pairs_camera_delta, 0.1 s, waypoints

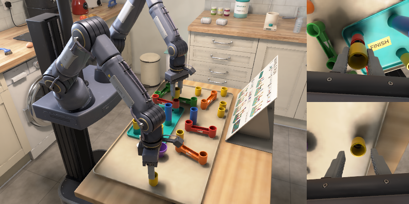R -2 236 883, 2 83 55, -13 55 -83, 49. L 111 -46 1229, 2 83 55, -78 35 -51, 32. Base. Camera 761, -2 -84 -55

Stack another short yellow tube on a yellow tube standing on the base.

R: position x=+0 y=+8 z=+5 | L: position x=+0 y=+4 z=+5 rotation rx=-0.5 ry=+0.4 rz=+0.4 grip=-32 | base forward=+0 left=+0 turn_left=+0.0
